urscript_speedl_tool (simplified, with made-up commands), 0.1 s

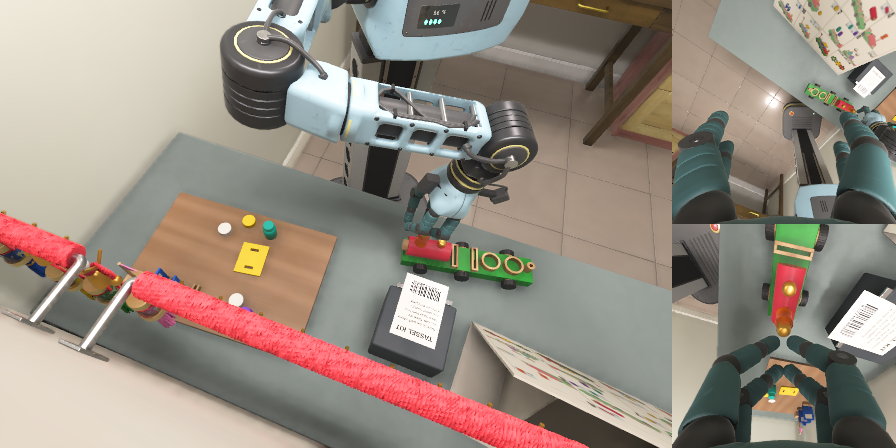R 161 549 328, -27 96 0, 0 0 -100, 6, tips 18 -12 131, 19 11 131, -19 6 132, -19 -8 131. L 523 202 285, 0 100 0, -97 0 -24, 112, tips 19 66 131, 19 -66 131, -19 -66 131, -19 66 131. Base. Camera 1463, 2 86 51, 100 -3 0

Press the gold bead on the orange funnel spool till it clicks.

right: speedl(in_tool([0.001, -0.002, 0.010, 0.00, 0.00, 0.00]), a=5)
right: rq_move(254)
right: set_thumb([0.000, 0.013, 0.000])
right: set_index([0.000, -0.011, 0.005])
right: set_middle([0.000, 0.000, 0.000])
right: set_ring([0.000, 0.000, 0.000])
left: speedl(in_tool([0.000, 0.000, 0.000, 0.00, 0.00, 0.00]), a=5)
left: rq_move(0)
left: set_thumb([0.000, 0.000, 0.000])
left: set_index([0.000, 0.000, 0.000])
left: set_middle([0.000, 0.000, 0.000])
left: set_ring([0.000, 0.000, 0.000])
set_base([0.000, 0.000, 0.00])
